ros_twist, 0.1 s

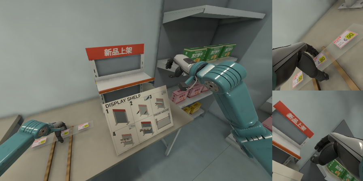R 547 -269 410, 71 3 -71, 71 3 71, 28, tips 15 25 124, 21 68 125, 4 68 126. L 578 378 18, -6 -2 -100, -97 -25 6, 80, tips 15 1 124, 21 -94 125, 4 -94 125. Base. Head -12 35. Camera 167 -18 588, 80 -17 -57, -21 -98 0

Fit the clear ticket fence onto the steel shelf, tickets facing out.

right_twist: {linear: {x: 0.000, y: 0.000, z: 0.000}, angular: {x: 0.00, y: 0.00, z: 0.00}}
right_gripper: {position: 0.028}
right_thumb: {thumb_x: 0.000, thumb_y: 0.000, thumb_z: 0.000}
right_index: {index_x: 0.000, index_y: 0.000, index_z: 0.000}
right_middle: {middle_x: 0.000, middle_y: 0.000, middle_z: 0.000}
left_twist: {linear: {x: 0.000, y: 0.000, z: 0.000}, angular: {x: 0.00, y: 0.00, z: 0.00}}
left_gripper: {position: 0.061}
left_thumb: {thumb_x: 0.000, thumb_y: -0.050, thumb_z: 0.000}
left_index: {index_x: 0.000, index_y: 0.060, index_z: 0.000}
left_middle: {middle_x: 0.000, middle_y: 0.060, middle_z: 0.000}
cmd_vel: {linear: {x: 0.000, y: 0.000}, angular: {z: 0.00}}
head: {pan: 0.00, tilt: 0.00}
